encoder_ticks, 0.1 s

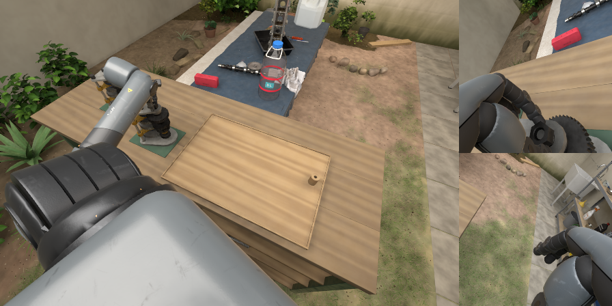R joints 4 136 -28 134 70 -17 63, 486 -381 331, 0 0 -100, 100 0 0, 96, tips 17 -13 122, 29 106 123, 6 107 125, -18 107 121. L joints -23 41 35 105 29 -72 32, 345 685 208, 0 0 -100, -62 -79 0, 11, tips 16 -25 124, 25 -62 124, 6 -44 72, -13 -40 64. Torso joints 814. Base. Head 43 54. Camera 103 49 720, 43 40 -81, 68 -73 0
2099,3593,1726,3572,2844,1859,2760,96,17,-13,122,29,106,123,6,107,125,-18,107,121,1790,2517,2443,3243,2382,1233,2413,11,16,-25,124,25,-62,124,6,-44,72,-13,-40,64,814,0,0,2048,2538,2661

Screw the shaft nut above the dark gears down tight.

2096,3590,1733,3571,2844,1854,2761,96,17,-13,122,29,106,124,6,107,125,-18,107,121,1751,2586,2490,3181,2678,1317,2044,0,18,-42,119,24,-50,120,6,-44,69,-13,-40,61,814,0,0,2048,2538,2661
